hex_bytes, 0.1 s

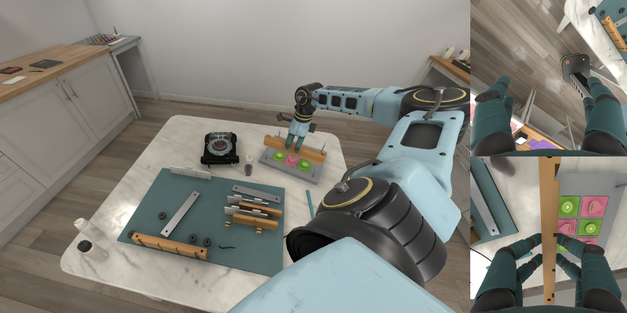R 233 506 551, -1 100 0, 48 0 88, 13, tips 19 -14 130, 19 16 130, -19 15 130, -19 -14 130. L -480 179 -110, 0 100 0, 85 0 53, 112, tips 19 66 131, 19 -66 131, -19 -66 131, -19 66 131. Base. Head -43 46. Camera 655, 0 71 70, 100 0 0

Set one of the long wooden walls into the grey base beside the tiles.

7FF806818800800800FFD800800800800800800800800800800800800800800800800800800000800800800800800800800800800800800800800800800800800
